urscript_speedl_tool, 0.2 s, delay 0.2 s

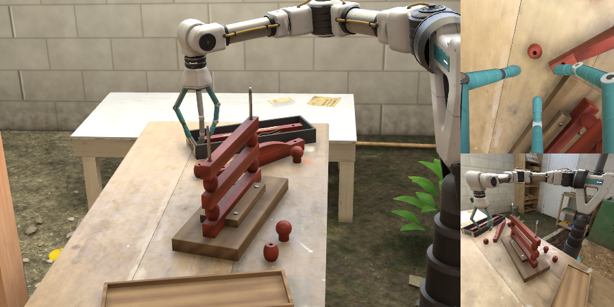R -113 751 1933, 1 100 -1, 94 -1 -35, 55, tips 0 -35 199, 30 17 199, -29 17 200. Base. Camera 1612, -1 39 92, 100 4 0

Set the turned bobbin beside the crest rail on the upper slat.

speedl(in_tool([0.007, -0.008, 0.093, 0.00, 0.00, 0.00]), a=5)
rq_move(174)
set_thumb([0.000, 0.000, 0.000])
set_index([0.000, 0.000, 0.000])
set_middle([0.000, 0.000, 0.000])
set_base([0.000, 0.000, 0.00])
